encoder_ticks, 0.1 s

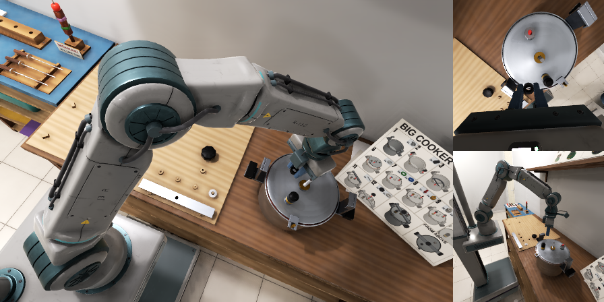R joints 28 31 -26 91 15 63 -16, 434 -387 1038, 0 1 -100, -66 -75 0, 21. Torso joints 533. Base. Camera 100 -247 1626, 46 7 -88, 36 -93 11
2366,2397,1757,3078,2214,2759,1866,21,533,0,0,2048

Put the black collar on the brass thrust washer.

2403,2452,1747,2969,2236,2818,1906,0,533,0,0,2048
